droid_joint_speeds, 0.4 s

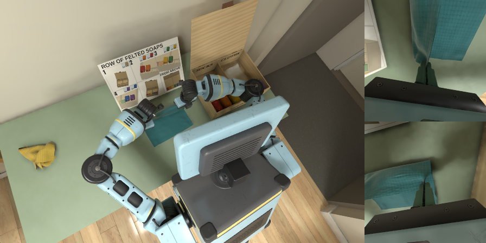R joints 121 26 -86 96 91 -89 67, 522 -78 883, 0 9 -100, 4 -100 -9, 2. L joints 141 28 -111 99 -80 83 151, 526 151 894, 4 14 -99, -100 9 -2, 2. Torso joints 342. Base. Camera 224 201 1868, 22 -23 -95, -49 -87 10

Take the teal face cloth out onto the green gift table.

[-0.05, 0.11, 0.00, 0.35, -0.05, 0.02, 0.24, 0.97, 0.00, 0.08, -0.01, 0.34, -0.07, -0.05, 0.26, 0.97, 0.000, 0.000, 0.000, 0.000]
